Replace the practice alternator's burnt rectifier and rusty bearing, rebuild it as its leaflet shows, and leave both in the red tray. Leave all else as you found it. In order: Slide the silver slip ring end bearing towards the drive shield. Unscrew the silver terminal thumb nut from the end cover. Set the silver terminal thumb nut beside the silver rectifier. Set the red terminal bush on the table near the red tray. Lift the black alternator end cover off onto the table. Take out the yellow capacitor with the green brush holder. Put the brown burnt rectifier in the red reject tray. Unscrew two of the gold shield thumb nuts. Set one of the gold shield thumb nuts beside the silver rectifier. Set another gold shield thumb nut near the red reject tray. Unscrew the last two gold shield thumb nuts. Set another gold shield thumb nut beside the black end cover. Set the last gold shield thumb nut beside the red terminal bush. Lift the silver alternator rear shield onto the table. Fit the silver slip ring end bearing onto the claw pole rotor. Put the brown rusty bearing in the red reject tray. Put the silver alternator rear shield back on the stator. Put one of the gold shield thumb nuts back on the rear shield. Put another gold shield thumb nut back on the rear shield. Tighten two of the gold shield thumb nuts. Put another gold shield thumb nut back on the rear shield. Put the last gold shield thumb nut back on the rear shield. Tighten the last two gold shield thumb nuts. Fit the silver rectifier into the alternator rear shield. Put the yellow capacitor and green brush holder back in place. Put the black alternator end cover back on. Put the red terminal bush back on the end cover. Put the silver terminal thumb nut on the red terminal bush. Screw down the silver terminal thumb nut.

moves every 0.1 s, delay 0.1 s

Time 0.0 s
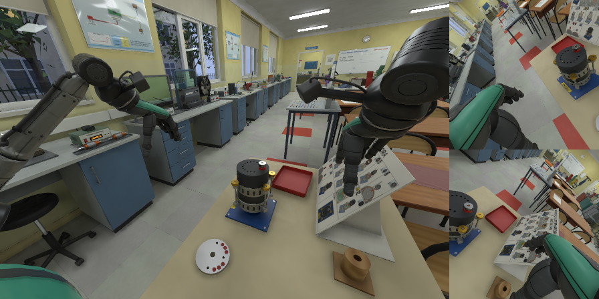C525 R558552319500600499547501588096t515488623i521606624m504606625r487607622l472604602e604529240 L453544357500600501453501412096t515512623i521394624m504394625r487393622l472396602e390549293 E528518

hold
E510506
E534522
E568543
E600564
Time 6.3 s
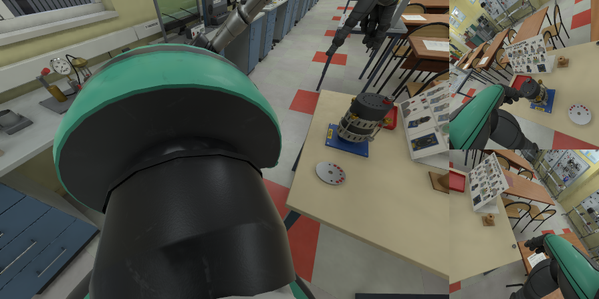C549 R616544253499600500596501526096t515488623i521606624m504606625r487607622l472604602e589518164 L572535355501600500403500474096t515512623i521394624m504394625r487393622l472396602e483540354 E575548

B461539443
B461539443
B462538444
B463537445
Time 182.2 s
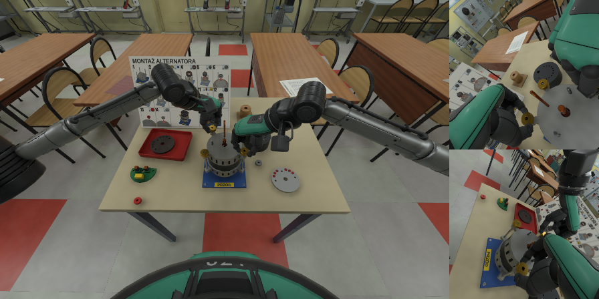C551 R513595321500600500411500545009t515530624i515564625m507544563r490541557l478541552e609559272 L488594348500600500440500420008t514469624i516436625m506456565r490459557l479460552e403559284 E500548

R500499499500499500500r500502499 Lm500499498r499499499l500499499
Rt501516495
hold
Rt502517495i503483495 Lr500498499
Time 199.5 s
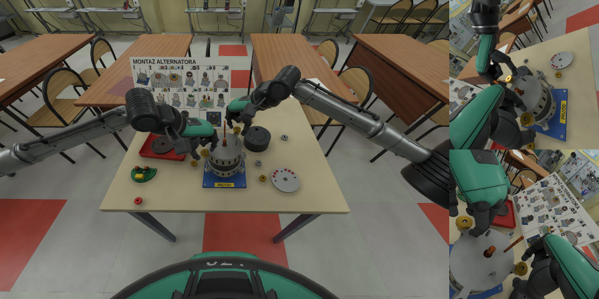C551 R510597347500600500424500564020t515522624i515571626m506544574r490540566l479539559e597562283 L484596323500600500423500437021t515478624i515428625m506456574r490460566l479461560e390558272 E500548

hold
hold
Li500501500
hold
hold
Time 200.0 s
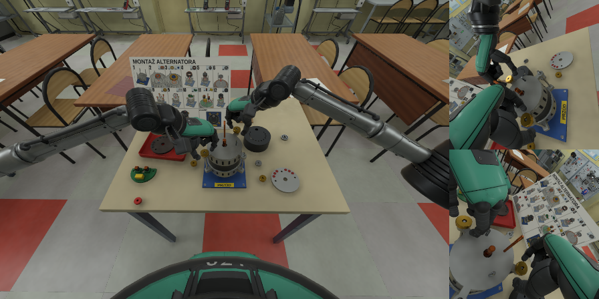C551 R509597346500600500424500564020t515522624i515571626m506544574r490540566l479539559e597561283 L484596324500600500423500437021t515478624i515428625m506456574r490460566l479461560e390558272 E500548

R507500504
R514499506 L500499498
R515499500 L502499492
R510500492 L503499485500499500500
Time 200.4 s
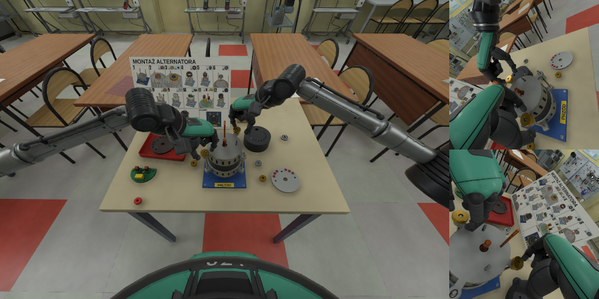C551 R513597348500600500424500565020t515522624i515571626m506544574r490540566l479539559e598561282 L485596323500600500423500437021t515478624i515429625m506456574r490460566l479461560e390558272 E500548

R502500491 L496499485
R495500493i500497499 L490499491
R492501493 L491500499
R491501492i502493499 L495500505
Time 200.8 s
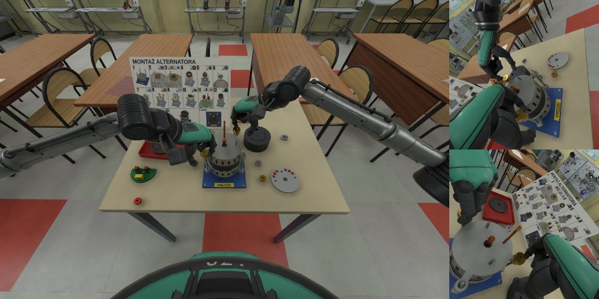C551 R514597345500600501424499565023t515522624i513577626m506544574r490540566l479539559e600561280 L483596318500600500423500436022t515478624i516427625m506456574r490460566l479461560e387558269 E500548

R492500491i502491499 L495500508i499503500
R494500489i503489499 L493500509
R498501488i503487498 L491500508
R502501488i502486498 L490500506i499507499
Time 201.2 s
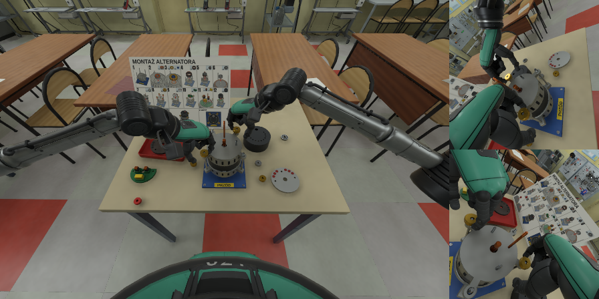C551 R511597342499600500424499565024t515522624i515578626m506544574r490540566l479539559e599562280 L481596321500600500423500437024t515478624i515423626m506456574r490460566l479461560e387557268 E500548

R506500491i501485498 L490500503i499510499
R508500494i500487498 L490500499i500512498
R497500493 L491500494i501513498
R485500495 L493500493i502514498
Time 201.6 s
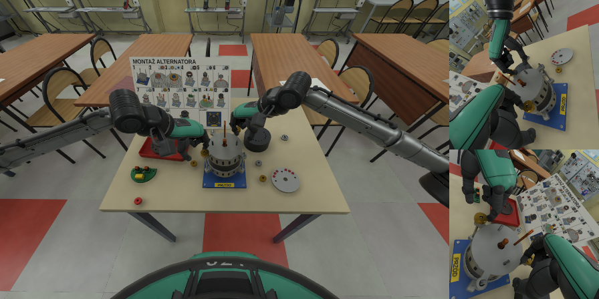C551 R513597339500600500424500564017t515522624i517564624m506544574r490540566l479539559e602561278 L477596322500600501423500436024t515478624i513423626m506456574r490460566l479461560e385556266 E500548

R486499516i499505501 L495500503i502514498
R499498535i499508502 L499499514
R514499524 L519499510i501502500
R522500502i499505501 L537500496i500494501e520510524
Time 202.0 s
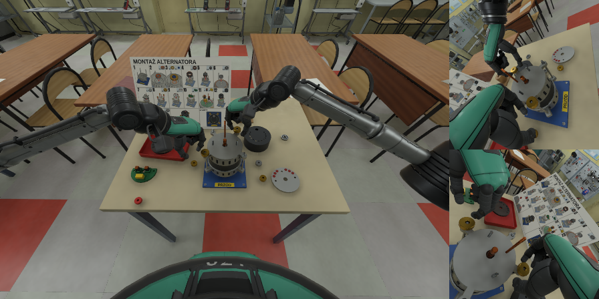C551 R510597347500600500424500565019t515522624i516569625m506544574r490540566l479539559e597562283 L477596325500600500423500436017t515478624i515436624m506457574r490460566l479461560e385556266 E500548

R514500493i500502500e513496492 L524499482i500493501
R500499493 L500498476i500495501
R492499492i500495499 L489499487
R491499492i501493499 L492500501
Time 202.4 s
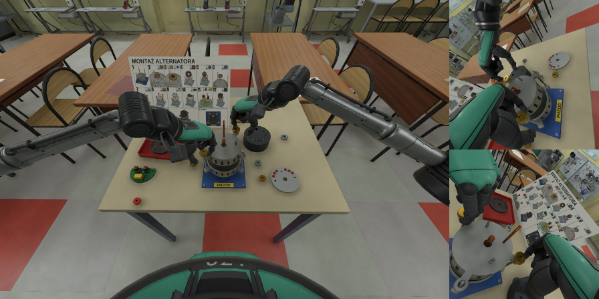C551 R513597345500600500424499565023t515522624i514577626m506544574r490540566l479539559e599561280 L483595318500600500423500436021t515478624i515427626m506456574r490460566l479461560e387557269 E500548

R493500491i502491499 L495500507
R496500491i502489499 L494500509i499505499
R498500489i502487499 L492500508
R501500488i502486498 L491500506i499508499
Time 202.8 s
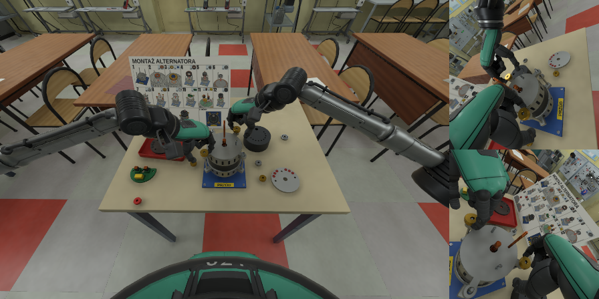C551 R511596342499600500424499565024t515522624i514579626m506544574r490540566l479539559e599561280 L481595321500600500423500436023t515478624i516423626m506456574r490460566l479461560e386556268 E500548

R506500490i502484498 L489500502i499510499
R508500493i501485498 L489500499i500512498
R498500493i500490498 L491500494i501513498
R485500495i499496499 L494500493i502514498
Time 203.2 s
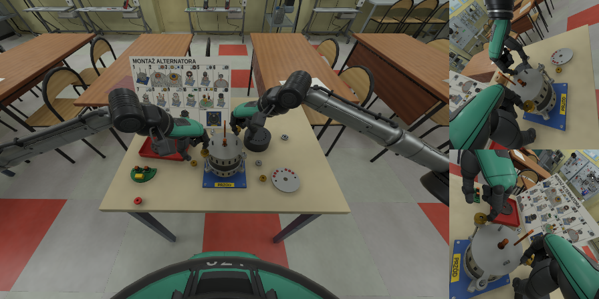C551 R513597339500600500424500564017t515522624i517564624m506544574r490540566l479539559e602561278 L477595322500600501423500436023t515478624i513423626m506456574r490460566l479461560e385555267 E500548

R486499516i499506501 L495500504i502514498
R499498535i499509502 L499500514
R514499524 L519500509i501502500
R522500502i499505501 L537500495i500494501
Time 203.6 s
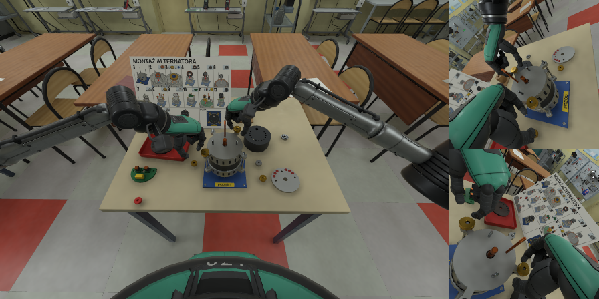C551 R510597347500600500424500564019t515522624i516569625m506544574r490540566l479539559e597562283 L477595325500600500423500436017t515478624i515437624m506457574r490460566l479461560e385555267 E500548

R514500493i499502500 L524499482i500492501
R501499493 L500498476i500495501
R492499492i500496499 L489498487
R490499492i501493499 L492499501
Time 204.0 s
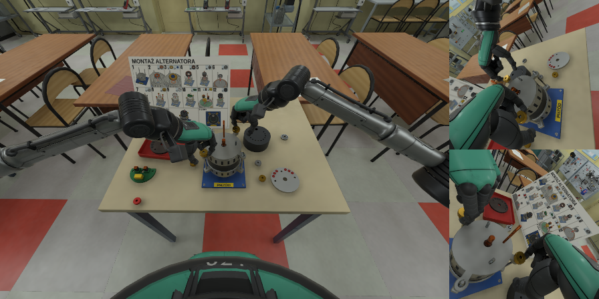C551 R514597345500600500424499565023t515522624i514577626m506544574r490540566l479539559e599561280 L482595318500600500423500436021t515478624i515427625m506456574r490460566l479461560e387558269 E500548

R492500491i502491499 L495501508i500503500
R496500491i503489499 L494500509i499505499
R499501489i503487499 L492500508
R502501488i502486498 L491500505i499508499
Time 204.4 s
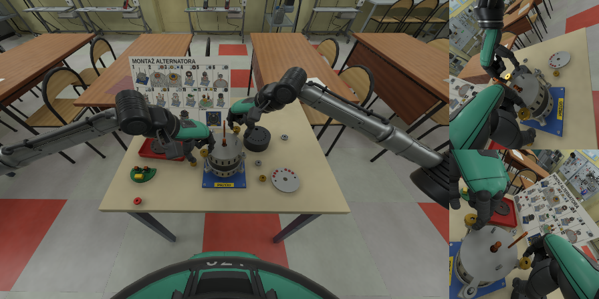C551 R511596342499600500424499565024t515522624i515579626m506544574r490540566l479539559e599562280 L481595321500600500423500437024t515478624i516423626m506456574r490460566l479461560e386557268 E500548

R506500490i501485498 L489500502i499510499
R508500494i500486498 L489500499i500512498
R497499493 L492500494i501513498
R485499495i499497499 L494500493i502514498
